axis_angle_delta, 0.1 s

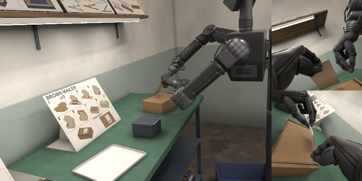R 573 -164 119, 3 21 -98, 60 78 18, 0, tips 10 38 103, 20 40 105, 5 47 105, -8 35 50, -18 34 46. L 549 -78 165, 77 -41 -49, -54 0 -84, 0, tips 12 -34 104, 20 -42 105, 5 -43 105, -8 -36 47, -19 -35 42. Base. Camera -94 1362 517, 50 -83 -24, -86 -49 -9

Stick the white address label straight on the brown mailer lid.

right position: 0.0 0.0 0.0; rotation: -0.85 -0.53 0.07 0.1; thumb: 0.0 0.0 0.0; index: 0.0 -0.1 0.0; middle: 0.0 -0.2 -0.1; ring: 0.0 0.0 0.0; little: 0.0 0.0 0.0
left position: -0.2 -0.2 -1.4; rotation: -0.21 0.35 0.91 0.6; thumb: 0.1 -0.8 -0.3; index: -0.1 0.5 -0.2; middle: 0.0 0.4 -0.2; ring: 0.0 0.1 0.0; little: 0.0 0.0 0.0
base: 0.0 0.0 0.0
